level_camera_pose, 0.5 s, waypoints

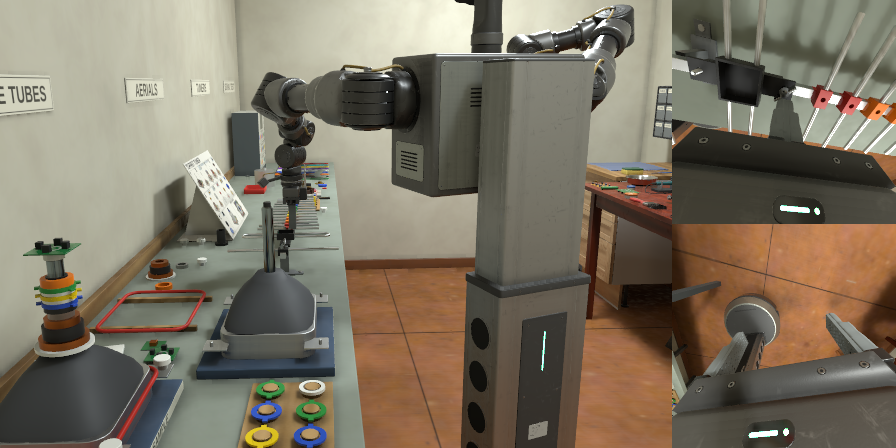R 516 204 1733, 0 100 0, 88 0 47, 110. L -136 410 1742, 0 100 0, -2 0 100, 0. Base. Camera 516, 0 23 97, 100 2 0
R629551683500600500588500547110 L466603686500600500498500600000 B500500500

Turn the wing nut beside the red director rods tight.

R629551683500600500588499547110 L459603681500600500498500600000
